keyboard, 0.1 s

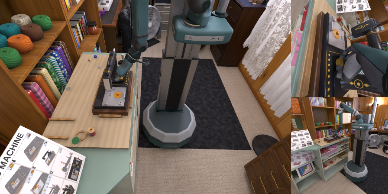R -134 653 713, -26 94 23, -66 0 -75, 10, tips 14 31 106, 18 66 110, 6 45 70. Base. Camera 1606, 2 75 66, 100 -2 0

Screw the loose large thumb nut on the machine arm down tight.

> z6 thumb 0 -2 0 index 0 3 1
